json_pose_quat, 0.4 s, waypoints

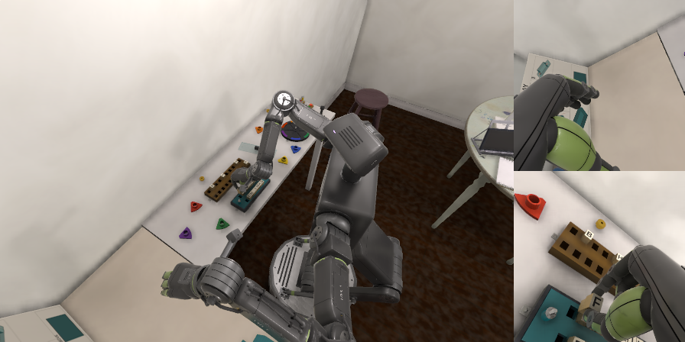R 447 -22 84, 4 -1 -100, 96 -27 4, 6, tips 15 31 124, 16 60 125, 7 45 63, -10 42 56, -22 41 51. L 350 492 379, 0 0 -100, -100 0 0, 96, tips 15 12 123, 21 -106 124, 4 -106 125, -13 -107 122, -28 -104 102. Base. Camera 131 643 1087, 21 -60 -77, -94 -33 0
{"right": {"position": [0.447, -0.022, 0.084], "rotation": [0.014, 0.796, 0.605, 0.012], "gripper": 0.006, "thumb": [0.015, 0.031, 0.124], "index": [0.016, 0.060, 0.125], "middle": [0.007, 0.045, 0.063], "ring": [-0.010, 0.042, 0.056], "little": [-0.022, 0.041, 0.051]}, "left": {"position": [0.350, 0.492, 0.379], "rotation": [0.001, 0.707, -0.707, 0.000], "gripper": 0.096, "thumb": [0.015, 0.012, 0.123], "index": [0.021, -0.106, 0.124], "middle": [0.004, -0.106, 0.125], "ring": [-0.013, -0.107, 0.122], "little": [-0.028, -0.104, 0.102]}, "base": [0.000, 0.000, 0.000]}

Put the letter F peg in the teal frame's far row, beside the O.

{"right": {"position": [0.446, -0.019, 0.083], "rotation": [0.012, 0.796, 0.605, 0.012], "gripper": 0.000, "thumb": [0.017, 0.047, 0.118], "index": [0.019, 0.044, 0.120], "middle": [0.007, 0.044, 0.064], "little": [-0.022, 0.042, 0.051]}, "left": {"position": [0.350, 0.491, 0.380], "rotation": [0.000, 0.707, -0.707, 0.000]}, "base": [0.000, 0.000, 0.001]}
